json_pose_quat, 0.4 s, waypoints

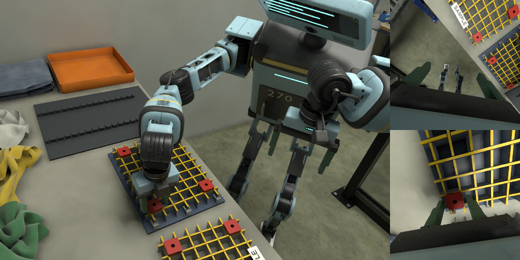R 682 -243 54, 0 -1 -100, -82 57 -1, 52. L 540 59 257, 0 0 -100, 0 -100 0, 110. Base. Camera 1146 19 730, -74 -28 -61, -42 90 10
{"right": {"position": [0.682, -0.243, 0.054], "rotation": [0.003, 0.465, -0.885, 0.004], "gripper": 0.052}, "left": {"position": [0.540, 0.059, 0.257], "rotation": [0.000, 1.000, 0.000, 0.000], "gripper": 0.110}, "base": [0.000, 0.000, 0.000]}

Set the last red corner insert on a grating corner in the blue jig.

{"right": {"position": [0.682, -0.243, 0.087], "rotation": [0.002, 0.465, -0.885, 0.005]}}
